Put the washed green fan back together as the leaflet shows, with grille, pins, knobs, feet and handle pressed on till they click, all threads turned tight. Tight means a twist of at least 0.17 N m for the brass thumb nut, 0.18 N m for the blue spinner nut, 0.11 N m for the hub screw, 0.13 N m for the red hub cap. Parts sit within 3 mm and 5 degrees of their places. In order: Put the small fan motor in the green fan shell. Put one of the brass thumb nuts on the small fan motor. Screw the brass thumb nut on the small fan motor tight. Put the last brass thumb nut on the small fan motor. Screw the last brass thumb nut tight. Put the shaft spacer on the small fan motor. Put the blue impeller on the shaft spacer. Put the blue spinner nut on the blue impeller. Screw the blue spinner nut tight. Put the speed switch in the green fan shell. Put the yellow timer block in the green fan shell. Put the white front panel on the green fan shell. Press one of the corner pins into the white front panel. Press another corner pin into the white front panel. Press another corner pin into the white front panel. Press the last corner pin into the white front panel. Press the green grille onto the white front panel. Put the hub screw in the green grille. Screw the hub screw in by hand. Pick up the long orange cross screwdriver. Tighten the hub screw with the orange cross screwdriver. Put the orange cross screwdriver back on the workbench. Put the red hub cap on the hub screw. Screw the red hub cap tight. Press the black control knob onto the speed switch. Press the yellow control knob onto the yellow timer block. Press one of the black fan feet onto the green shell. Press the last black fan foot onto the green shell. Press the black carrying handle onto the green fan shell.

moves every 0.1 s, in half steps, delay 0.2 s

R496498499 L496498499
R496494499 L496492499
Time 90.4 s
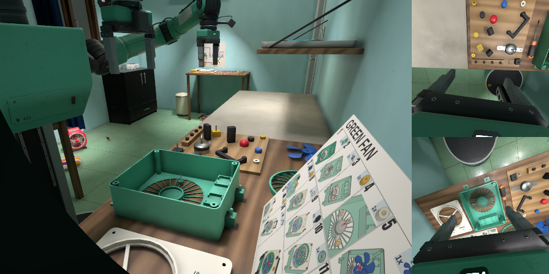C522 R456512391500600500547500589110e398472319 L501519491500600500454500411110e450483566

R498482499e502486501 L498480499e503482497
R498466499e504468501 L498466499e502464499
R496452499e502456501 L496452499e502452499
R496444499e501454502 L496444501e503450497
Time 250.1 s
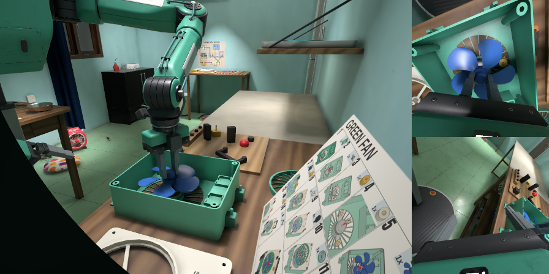C522 R401573377528557578577439517110e296560352 L474580381500600500585500553026e486479461

hold
L498498499501498498511
hold
L498498499500500500500
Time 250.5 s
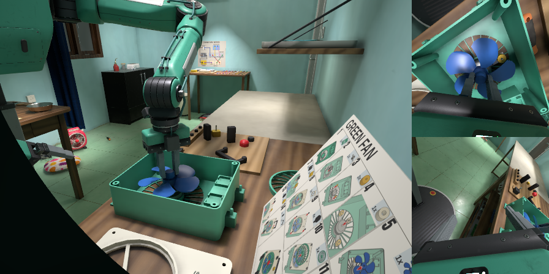C522 R401573377528557578577439517110e296560352 L474580381500600500586500551026e486479461

hold
L498498501500492500500
L498498499500456500500
L498500499500418500500e498514508
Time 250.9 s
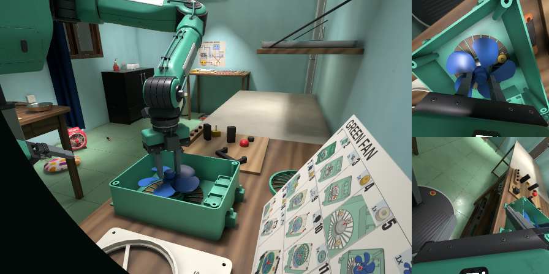C522 R401573377528557578577439517110e296560352 L474580381500600500586500552037e486479461

L498500501500398500500
L498498501500394500500
L498498499500394500500e497516505
L498498499501394498500
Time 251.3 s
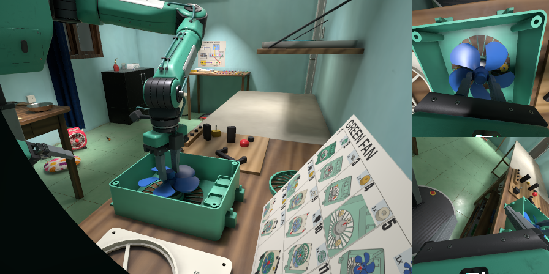C522 R401573377528557578578439517110e296560352 L474580381500600500541500591037e485483463

L498498499501394498500
L498498501500394500500
L499498502500394500500e496516507
L498500501500394500500
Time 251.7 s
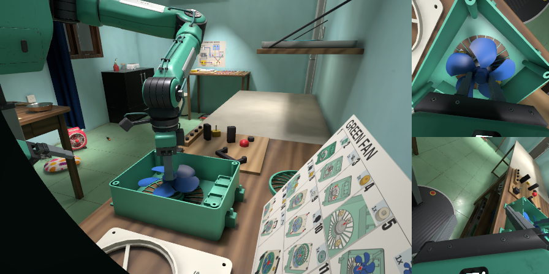C522 R401573377528557578577439517110e296560352 L474580381501600501465500594037e484487465

L499498498500394500500
L498498499499394502500
L498498499500394500500e494520509
L498500501500394500500
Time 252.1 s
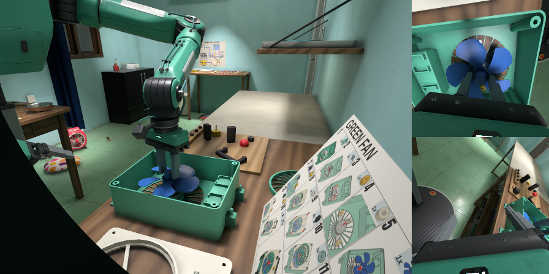C522 R401573377528557578578439517110e296560352 L474580381500600501409500542037e483491467

L498498499500394500500
L498498499500394500500e492520506
L498498499500394500500
L498498499500394500500
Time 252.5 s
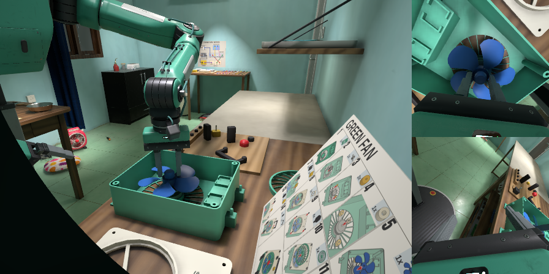C522 R401573377528557578577439517110e296560352 L474580381499600501410500456037e481496469

L498500501500394500500e492522508
L498498501500394500500
L498498499500394500500
L498498499500394500500e490522506
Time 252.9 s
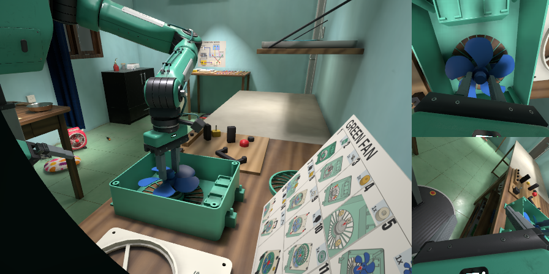C522 R401573377528557578578439517110e296560352 L474580381499600500458500409037e479501470

L498500499500394500500
L498498499500394500500
L498498499500394500500e488524505
L498498501500394500500
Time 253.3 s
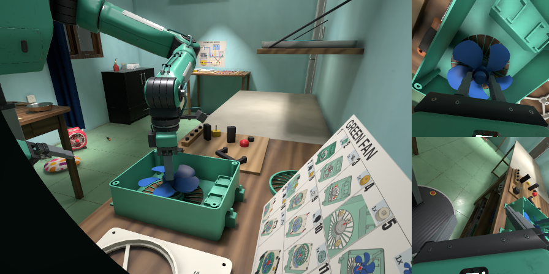C522 R401573377528557578578439517110e296560352 L474580381499600500535500406037e477506472

L498498499501394498500
L498500499501402498500e487524501
L498498499498438499500
L498498499498476499500
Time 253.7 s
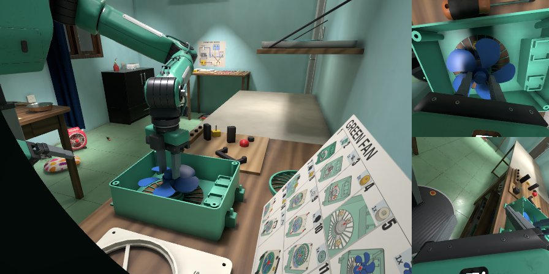C522 R401573377528557578577439517110e296560352 L474580381500600500591500458037e474511473

hold
L498498501500500500463
hold
L498498499
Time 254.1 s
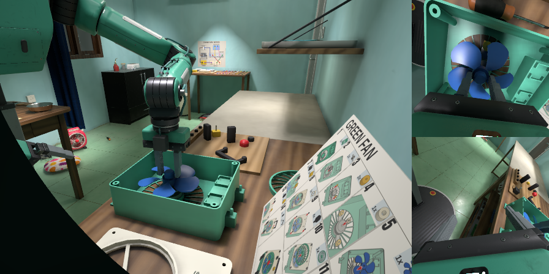C522 R401573377528557578577439517110e296560352 L474580381500600499597500476031e474512473

hold
L498498499500508500500
L498498499500544500500
L498498499501584498500e514476493
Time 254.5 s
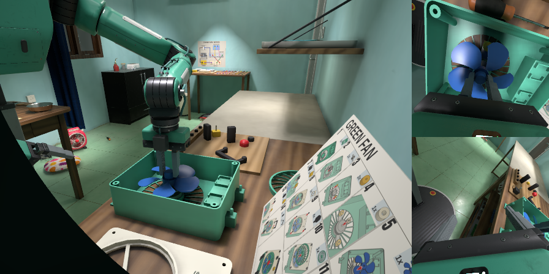C522 R401573377528557578577439517110e296560352 L474580381500600499597500475027e474512473

L498498499501602498500
L498498499501606498500
L498498499501606498500e512476493
L498498499500606500500
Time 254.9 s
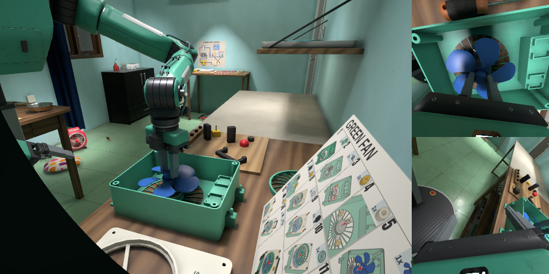C522 R401573377528557578578439517110e296560352 L474580381500600499566500425027e476507472

L498498499500606500500e513474491
L498498499500606500500
L498498499501606498500
L498498499501606498500e511476490
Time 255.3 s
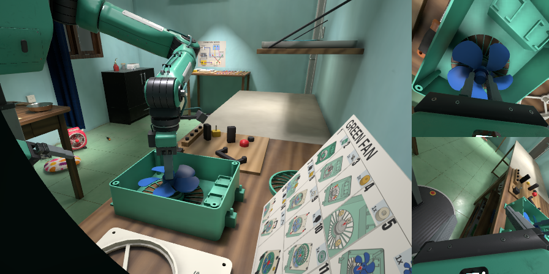C522 R401573377528557578577439517110e296560352 L474580381499600500493500400027e479502471

L498498499500606500500
L498498499500606500500
L498498499500606500500e509476488
L498498499500606500500
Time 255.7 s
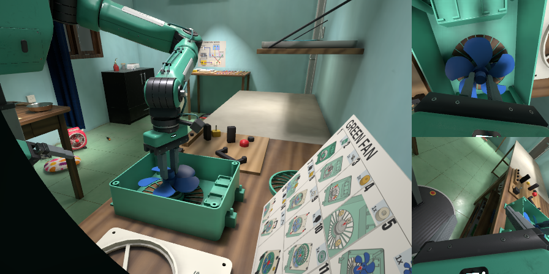C522 R401573377528557578577439517110e296560352 L474580381499600500419499442027e481497469

L498498499500606500500
L498498499500606500500e509478490
L498498499500606500500
L498498499500606500500
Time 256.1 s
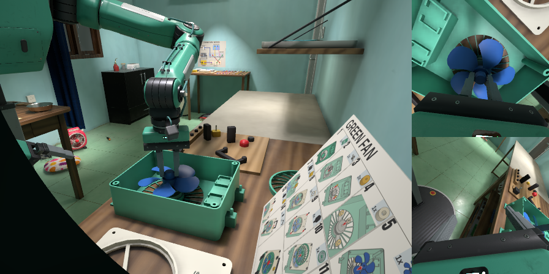C522 R401573377528557578577439517110e296560352 L474580381499600501400499506027e483492467

L498498499500606500500e507478489
L498498499500606500500
L498498499501608498500
L498498499498606499500e505478489
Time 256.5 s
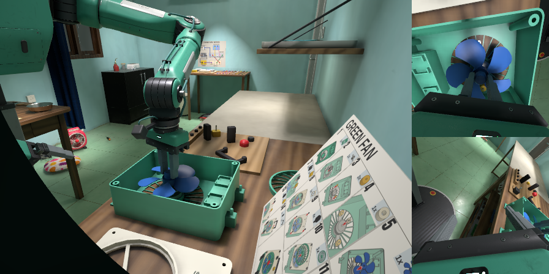C522 R401573377528557578578439517110e296560352 L474580381500600501434499575027e484488465

L498498499500606500500
L498498499500606500500
L498498499499606498500
L498498499498606499500e505478489
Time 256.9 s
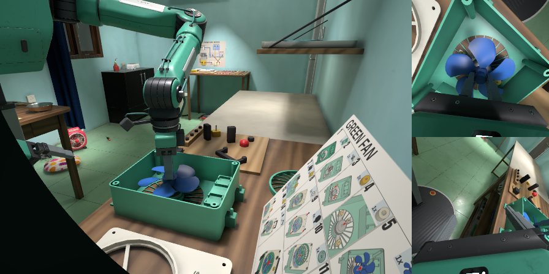C522 R401573377528557578577439517110e296560352 L474580381500600501506499600027e485483463

L498498499500606500500
L498498499500600500500
L498498499500564500500
hold
